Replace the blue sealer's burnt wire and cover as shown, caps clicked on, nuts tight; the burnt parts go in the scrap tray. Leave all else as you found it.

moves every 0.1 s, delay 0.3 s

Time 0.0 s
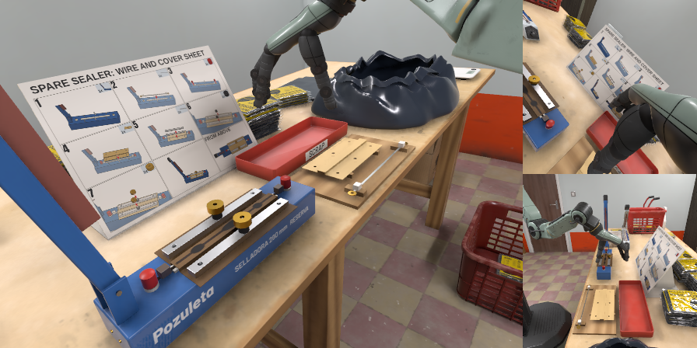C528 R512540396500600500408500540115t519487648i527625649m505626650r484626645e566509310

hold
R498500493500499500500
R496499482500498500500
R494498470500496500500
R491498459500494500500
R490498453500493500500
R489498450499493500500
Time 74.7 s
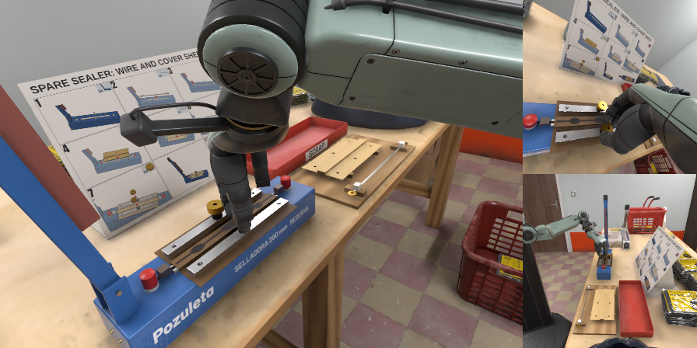C528 R488561339501600500471500596016t520539648i531574650m508574649r487548576e585514302

R499499501499469501500t500513496r500501497
R499499500500471501500
R499499500500471501500r500501497
R499499501499471500500
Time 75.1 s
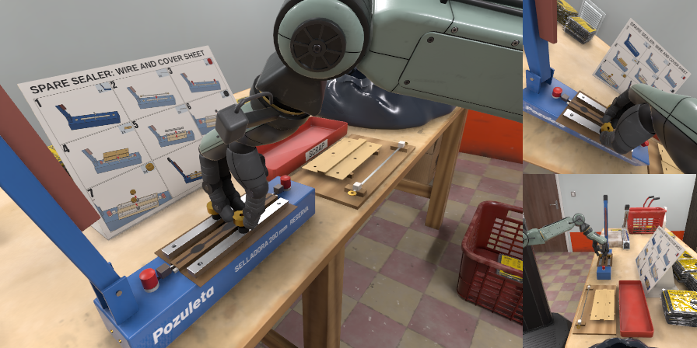C528 R488561339501600500427501569016t521538648i531573649m508573649r487549572e596517303

R499499501499471500500
R499499500500471501500r500502498
R499499500499470501500
R499499500499469500500
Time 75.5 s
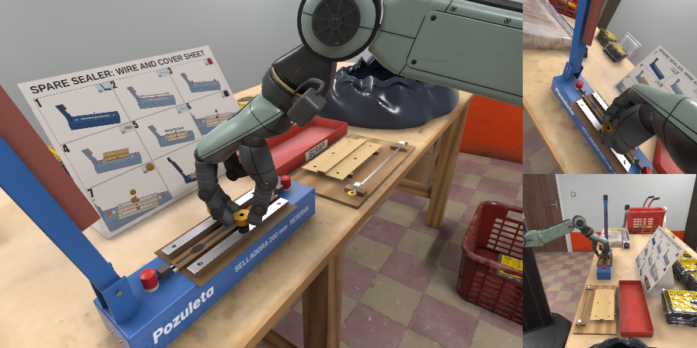C528 R488561339501600500405501530016t521538648i530573649m508573649r486550569e598517306

R498499500499468499500
R498499500499466499500
R499499500499464500500
R499499500499462500500
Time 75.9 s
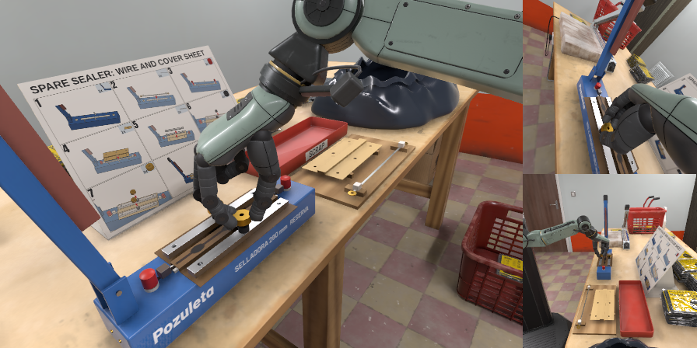C528 R488561339500600500401500485016t521538648i530573649m508573649r486552567e594516311

R498499500499459499500
R498499500499458499500t498513496
R498499499500457499500
R499499499500458499500
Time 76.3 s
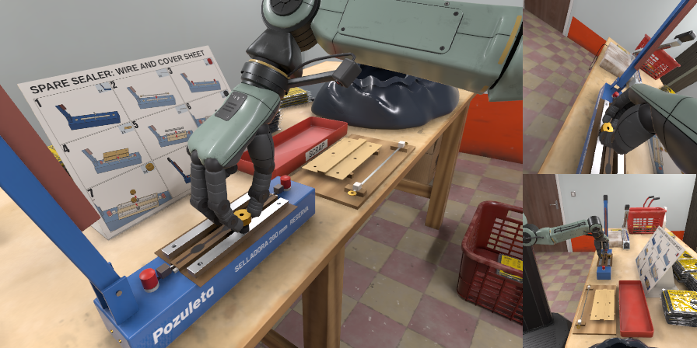C528 R488561339500600500424500436016t521538648i530573649m508573649r486552567e582510320

R499499499499460499500
R499499499499462499500
R499499499500465499500
R499498499500473499500
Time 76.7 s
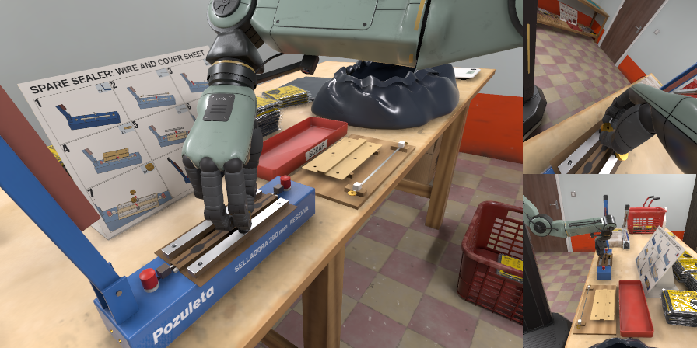C528 R488561339499600500477500403016t521538648i531573649m508573649r486552567e565499328

R499498498500486499500
hold
hold
hold
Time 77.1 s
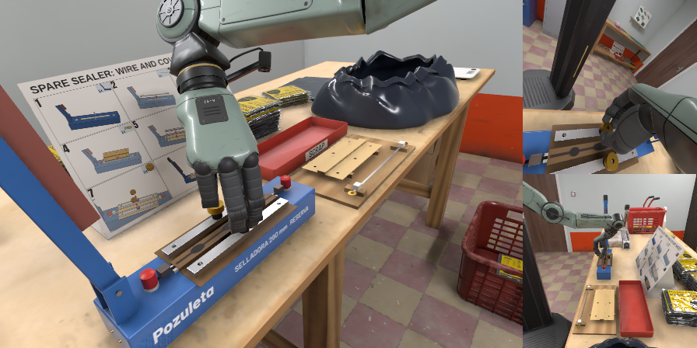C528 R488561339499600499528499404016t521538648i531573649m508573649r486552567e550485332

R499496499
R499494499
hold
hold
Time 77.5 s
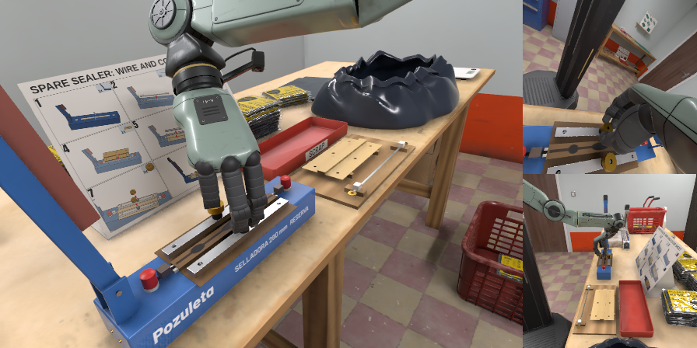C528 R488560339499600499531499405016t520538648i531573649m508573649r486552567e549484332

R500498499
hold
R500498499
R501493499501502499500
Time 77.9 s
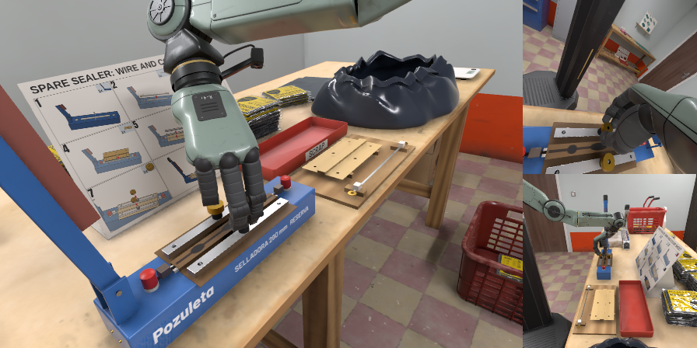C528 R488559339500600499531499405016t520539648i531573649m508574650r486552567e549484331

R501488500501503499500
R501491500500507500500
R501496500499513500500
R501498500500516500500
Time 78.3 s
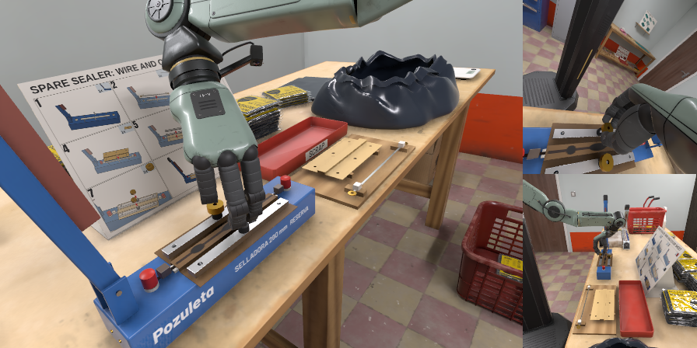C528 R487558339500600500530500405016t519539648i531573649m508574650r486552567e550485331

R500498500500517500500
R500498500500518500500
R501498500500518500500
R501498500500518500500
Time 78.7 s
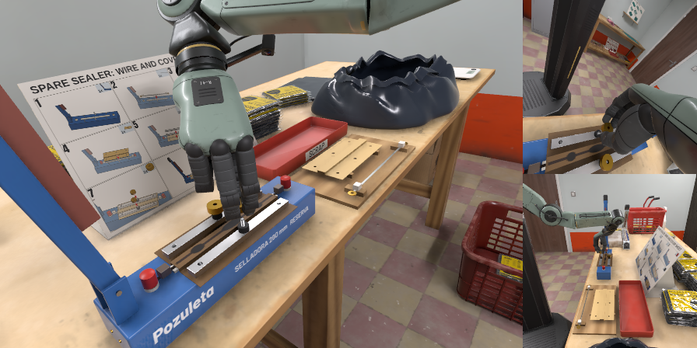C528 R488555339500600500513500401016t519539648i531573649m508574650r486552567e555490330

R501498500500518500500
R500498500499518500500
R500498501500518501500
R500499504500518500500
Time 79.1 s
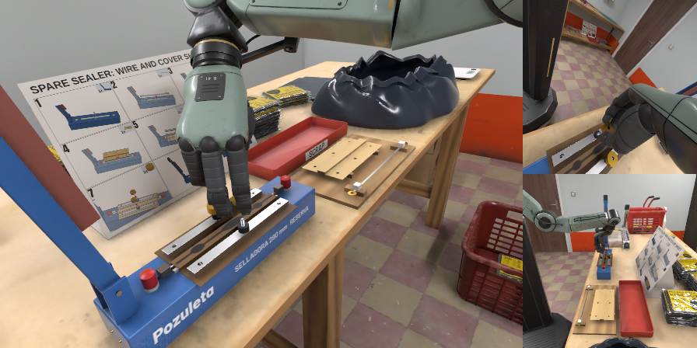C528 R488554339501600500486500401016t519539648i531573649m508574650r486552567e562496329

R499499508500518500500
R496499517500518500500
R494500524500517500500
R493500528500517501500
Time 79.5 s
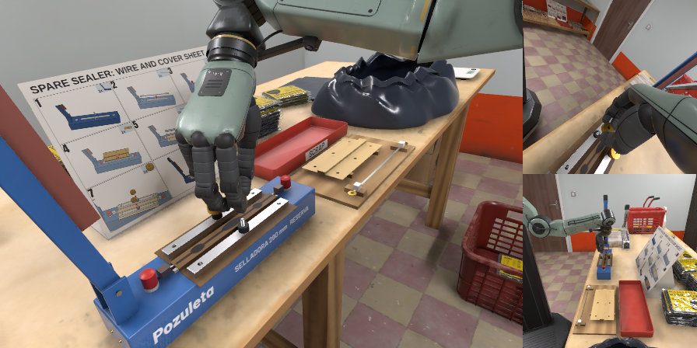C528 R488553340501600500459500409016t519539648i531573649m508574650r486552567e569502327

R493500529501518501500
R493501529501518500500
R493500529500518500500t501512497m499493497
R493500528500518501500
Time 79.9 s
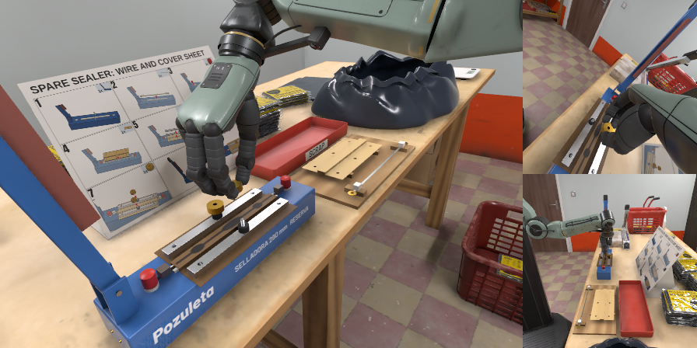C528 R485553349501600499436500423016t519539648i531573649m508574650r486552567e572503329

R493500528501518501500
R494500529501518500500
R494500529501518500500
R493501528501517500500
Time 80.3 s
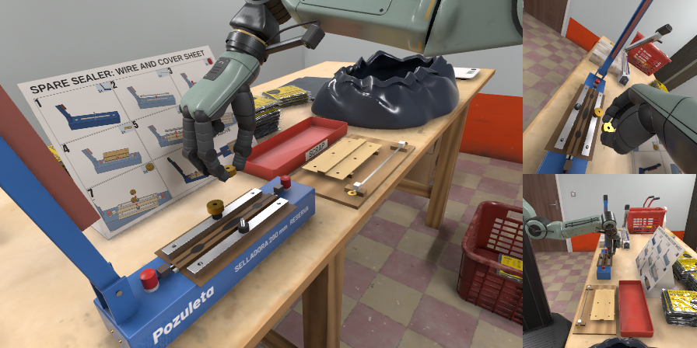C528 R482553362500600499417500444016t519539648i531573649m507574649r486552567e573502333

R493502527501517500500
R495508523501515500500
R496516517501511501500
R497524511501507501500
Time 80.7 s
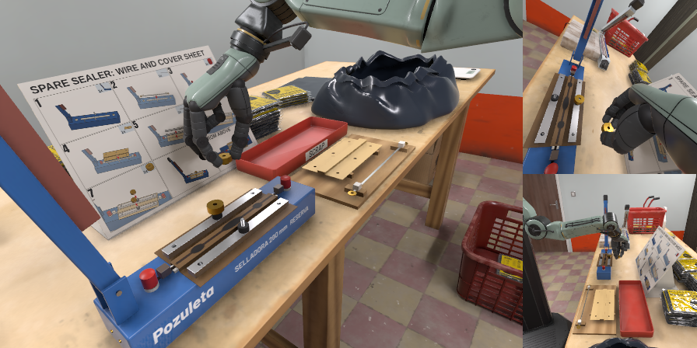C528 R480554375501600499405500469016t519539648i531573649m507574649r486552567e573501336

R498531506501504500500
R499537502501502500500
R500538500
R501532499
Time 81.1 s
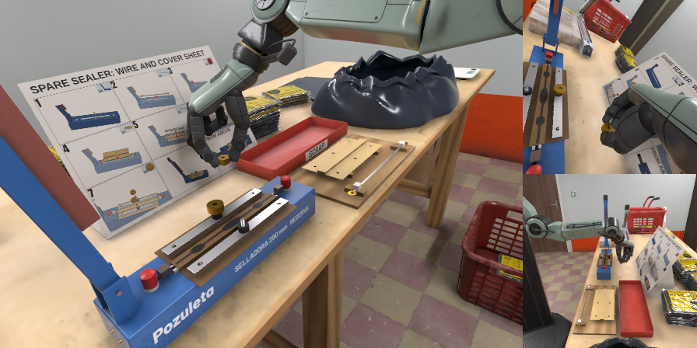C528 R478560383500600499401500486016t519539648i531573649m507574649r486552567e573499338

R501524499
R500516499
R500511499
R500506499
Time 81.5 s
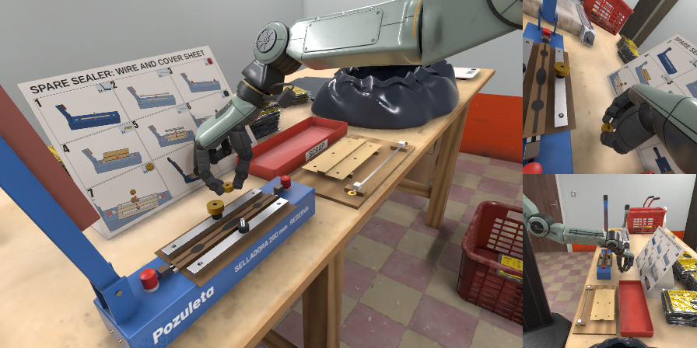C528 R478576384501600499401501488016t519539648i531573649m507574649r486552567e570497339

hold
hold
Rt501509498i499496499m500495498
Rt500503499i500499499m500498499
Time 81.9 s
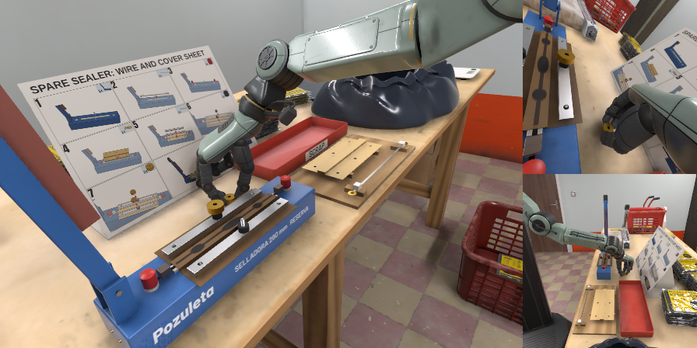C528 R478581384501600500401501488016t519539648i531573649m507574649r486552567e569496341

Rt500499500i500501500m500501500
hold
Ri500501500m500501500
Rt500499500i500501500m500501500
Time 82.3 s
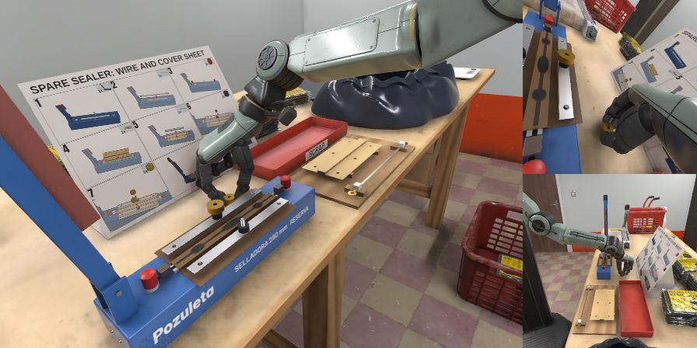C528 R478581384500600500401500488016t520538648i531574649m507574649r486552567e569496340

Rt500497500i500503500m500503500
Rt500492500i500508500m500508500r500498504
Rm501508500r500497507
Rr500497509
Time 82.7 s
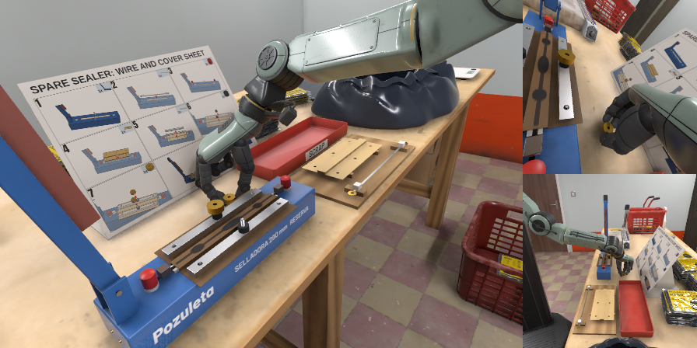C528 R478581384500600500401500488020t519537648i531575649m507575649r486552567e569496340

Rr500499507
Rr500500505
Rr500500503
hold
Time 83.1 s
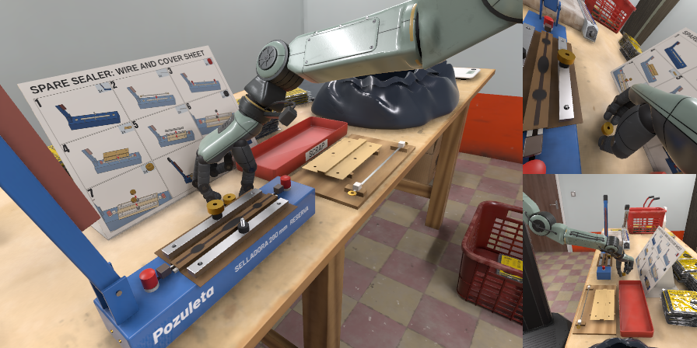C528 R478581384500600500401500488035t519529648i531583649m508584649r487549574e569496340

hold
R500489500r500500501
R500476500
R500465500
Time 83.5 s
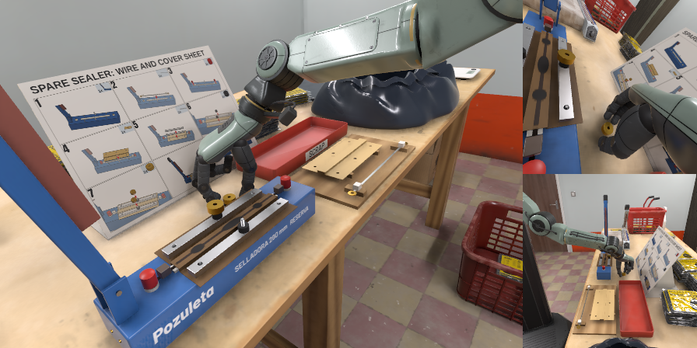C528 R478581384500600500401500488036t519529648i531583649m508584649r487549579e569496340

R501458500
R500456500500501500500
R500459498500503500500
R500467496499506499500
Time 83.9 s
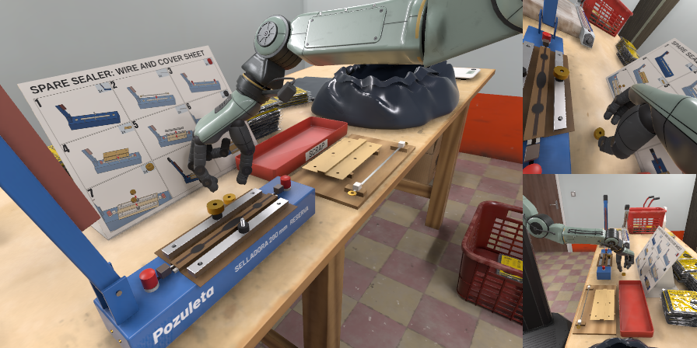C528 R477570384500600500401500488036t519529648i531583649m508584649r487549580e572499338

R500477493499509499500
R500487491500513500500
R500495489500516500500
R500499487500518500500
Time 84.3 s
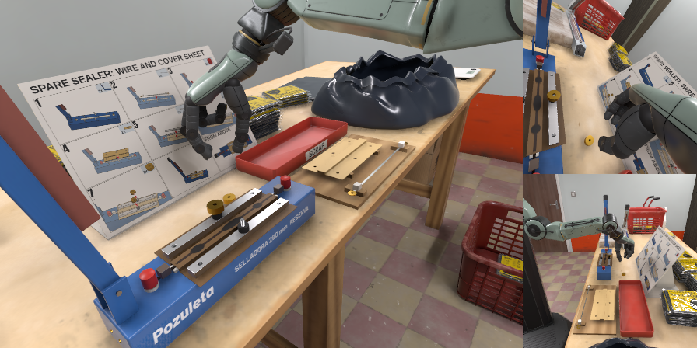C528 R478553383500600500400500495036t519529648i531583649m508584649r487549580e574501336

R500500487500518500500
R500500487500518499500
R500500487500518500500
R500500487500518500500
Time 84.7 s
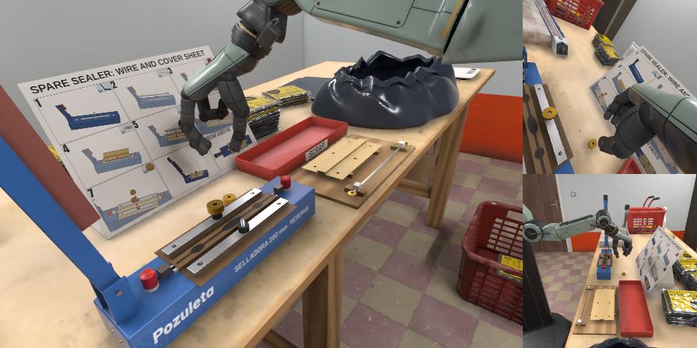C528 R477551378500600500402500520036t519529648i531583649m508584649r487549580e577506329

R500500487500518500500
R500500487500518500500
R500500487501518499500
R500500487501518499500
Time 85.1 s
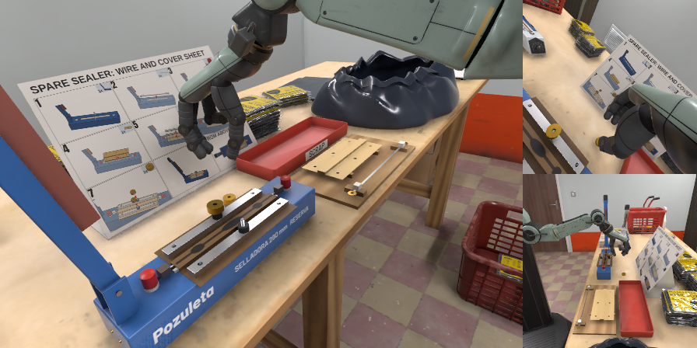C528 R477551372500600499411500546036t519529648i531583649m508584649r487549580e580509321

R501501487500518500500
R501500487500518500500
R500500487500518499500
R499500487500518499500
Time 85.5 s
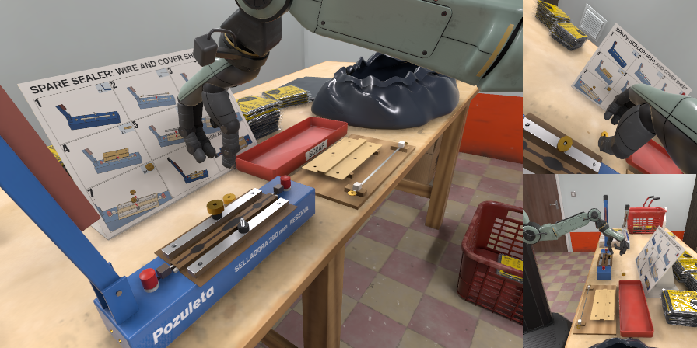C528 R477551366500600500428500569036t519529648i531583649m508584649r487549580e580510316

R500500487500518500500
R500500488500518500500
R500499488500518499500
R500499487500517499500
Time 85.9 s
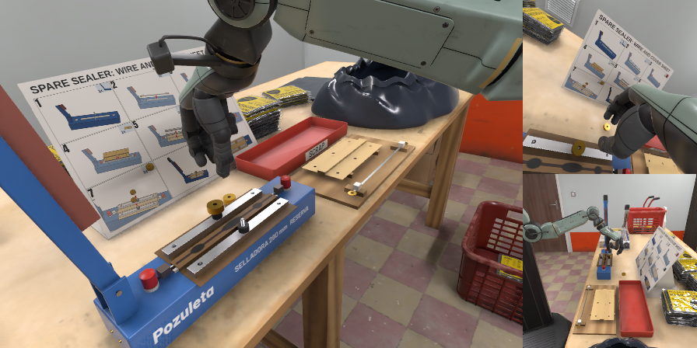C528 R477551361500600500450500587036t519529648i531583649m508584649r487549580e577510312

R500500487500517499500
R500500487500518499500
R500500487500518500500
R500500488500517500500
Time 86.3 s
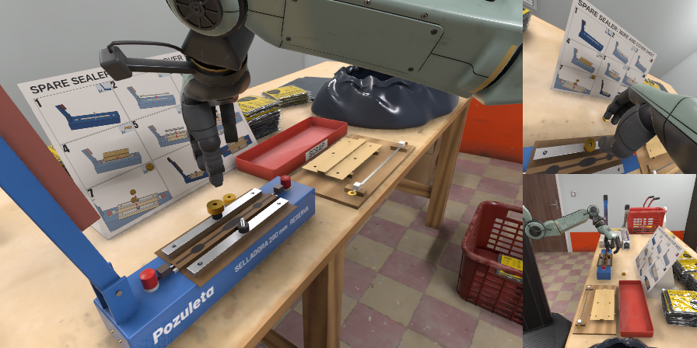C528 R477551355500600500475500597036t519529648i531583649m508584649r487549580e573508309

R500500489500516499500
R500504492500511499500
R500508496500506499500
R500506498
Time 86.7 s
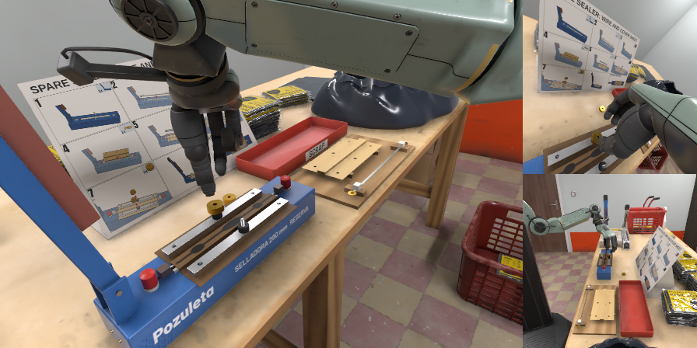C528 R477551350500600500502500600036t519529648i531583649m508584649r487549580e567505306

hold
hold
hold
hold
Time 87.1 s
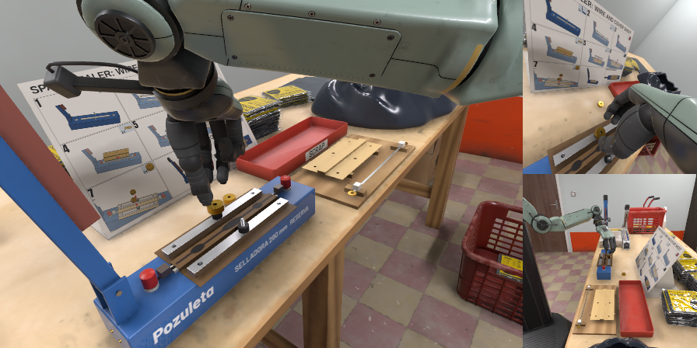C528 R477553348501600500511500599036t519529648i531583649m508584649r487549580e563503306

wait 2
R501506501500501501500t500502500i500498500m500497500
R501512501t500503500i500499500m500499500r500500499
R501514501t500500501i500500501r500499500
R500512500t500500501i500501500
R500511500t501506499i500497500m500496500r500500499
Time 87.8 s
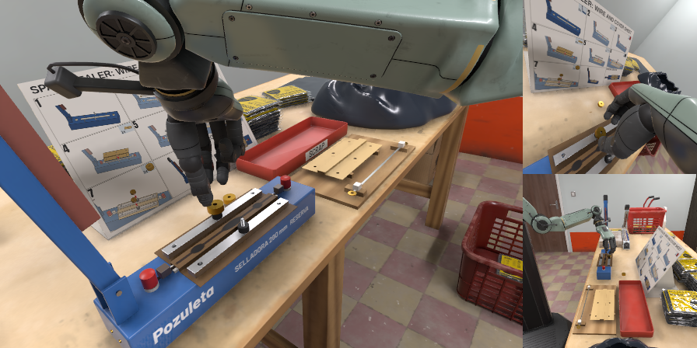C528 R477554348500600500511500599035t519529648i531583649m508583649r487549580e563503306

R500510500t500501500i500498500m500499501r500501500
R501506500i500499500m500499500
Rm500501500r500500501
hold
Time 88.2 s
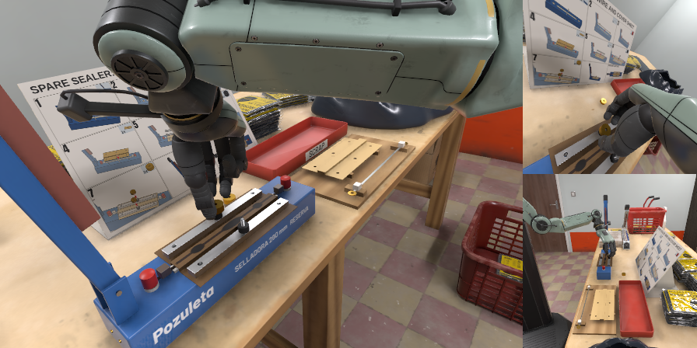C528 R477560348500600500512500599032t520531649i531582650m508582649r487548579e564503306

hold
R500500500500498500500t500504500i500497500m500497500
Rt500506500i500496500m500495500
R500499500500498500500t500506500i500496500m500495500
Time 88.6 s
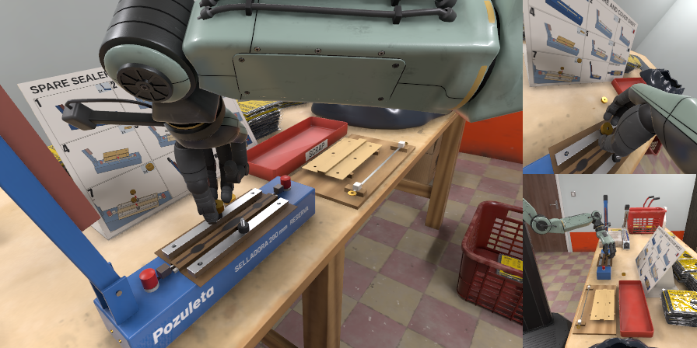C528 R478562348500600500512500599031t519531649i531581650m508581650r487548580e564503306

R500499500500497500500t500506500i500496500m500495500
R500500500t500500499i500496500m500495500
R500500500500496500500i500495500m500495500
R500500500500484500500i500495500m500500499
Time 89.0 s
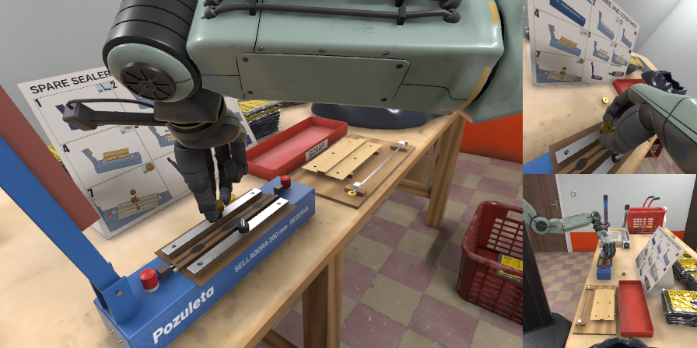C528 R477562348500600500508500600022t519536649i531577650m508576650r487548580e564504306

R501500500500473500500i500495500m500501499
R501500500500468500500t500506499i499498499m500496499r500500499
R501500500500466500500t501517496i498493497m499491497r500500497
R501500500499465501500t502526492i498488495m499487495r500500496
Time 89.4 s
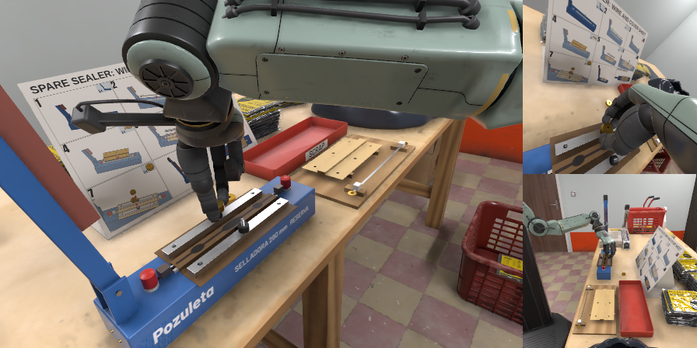C528 R477562348500600500491500600020t520534648i531573650m508574650r487548580e568506305

R501500500499467501500t502526491i498487495m499488495
R500500500500469501500t501526491i498486495m500488495r500500497
R500500500500469501500m500488495r500500497
R500500500499470501500r500500497
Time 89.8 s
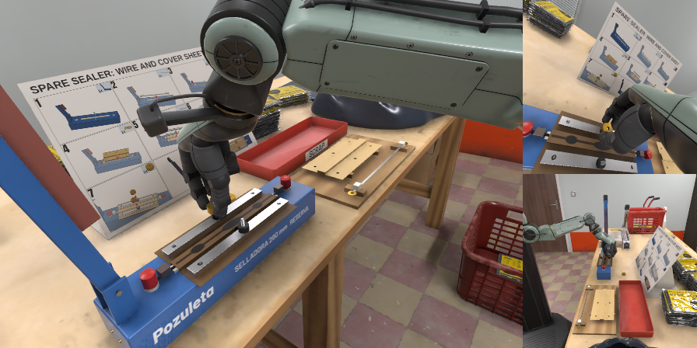C528 R478562348501600500443501582014t521538648i531572650m508571649r487549577e580512307

R500500500499471501500t500525491r500501497
R500500500500471501500r500501497
R500500500500471500500
R500500500500471500500r500501497
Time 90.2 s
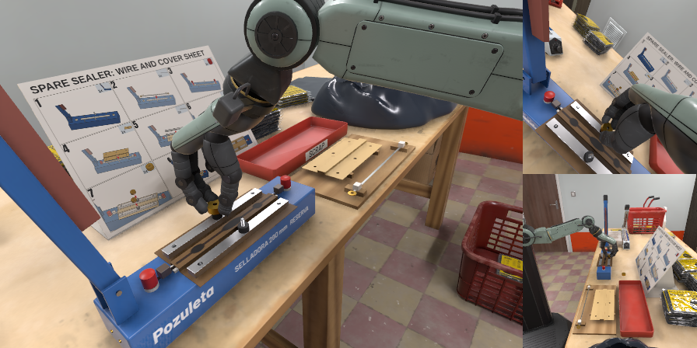C528 R478562348500600500412500548014t521538648i532571649m508571649r487549573e586514309

R499500501499470500500
R499500501499470500500
R500500500500469500500i497488496r500501498
R500500500500467500500
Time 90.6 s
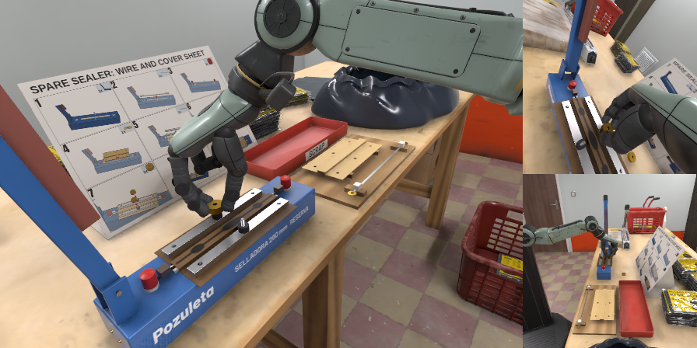C528 R478562348500600500400500505014t521538648i531571649m508571649r487550569e586513314

R499500500499465500500
R499500500499464500500
R499500500500464500500
R499500500500464499500
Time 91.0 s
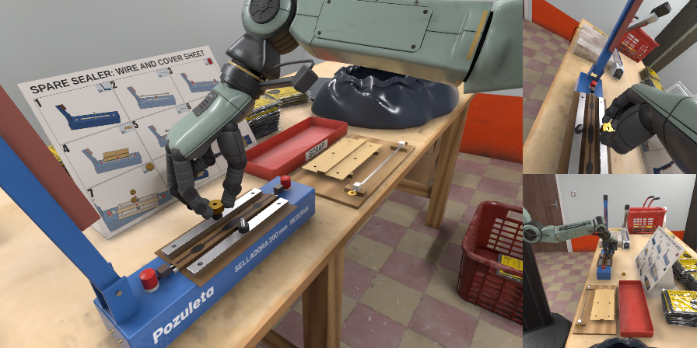C528 R477562348500600500410500457014t521538648i531572650m508571649r486551567e578508321

R499500500500467499500
R499500500500471499500
R500500500500481500500
hold
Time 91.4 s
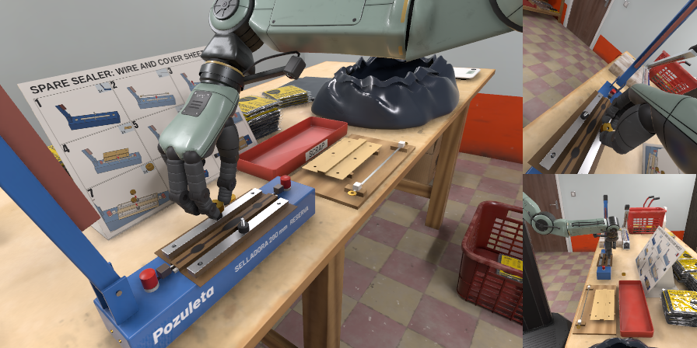C528 R477562349500600500445500416014t521538648i531572650m508571649r486551567e565497331

Rt499525491
hold
R499500500500500499500t499522493i498489496m499490496
Rt499509497i499495498m500496498
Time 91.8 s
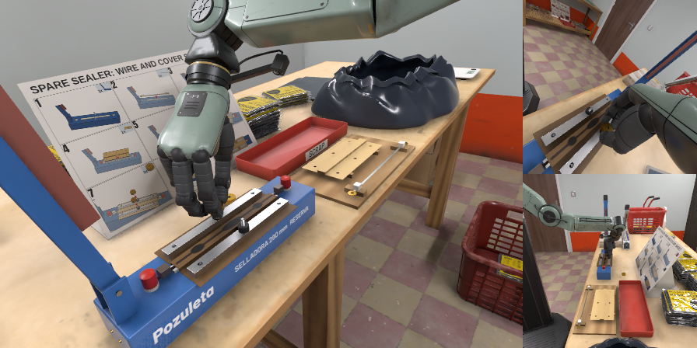C528 R477562349499600499465499406014t521538648i531572650m508571649r486551567e556488336

R499500500500502500500t501500500i500501500m501500500
R500500500501511500500t500499500m500501500
R500500500501522500500i500501500m500501500
R500501500500529500500t499500500
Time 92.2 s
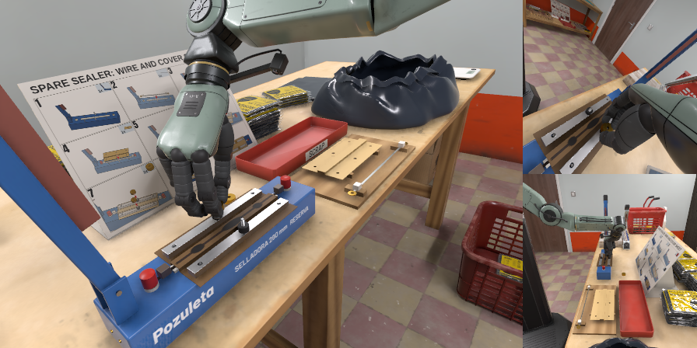C528 R477561349500600499465499406015t521538648i531572650m508571649r486551567e555488336

R501501500500533500500t500499500i499502500m500502500
R501501500500536500500t500496500i499506500m500506500r500499502
R501501499500537500500t500496500i499506500m500506500r500499506
R501500499500536500500i500503500r500498509
